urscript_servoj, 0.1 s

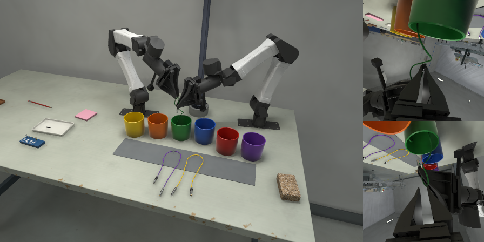R joints 45 -42 129 37 73 -14, 215 -88 205, 35 77 -54, -92 40 -4, 18. L joints 73 -16 143 -24 107 6, 219 -71 159, 54 -81 -23, 82 56 -3, 8. Camera 1130 59 691, -83 -11 -55, -14 99 2
servoj([0.7868, -0.7306, 2.2486, 0.6481, 1.2731, -0.2380]) # right
rq_move(194) # right
servoj([1.2762, -0.2733, 2.4964, -0.4105, 1.8616, 0.1000]) # left
rq_move(228) # left

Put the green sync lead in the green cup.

servoj([0.7784, -0.7275, 2.2107, 0.6915, 1.2731, -0.2424]) # right
servoj([1.2771, -0.2733, 2.4944, -0.4354, 1.8534, 0.0999]) # left
rq_move(255) # left
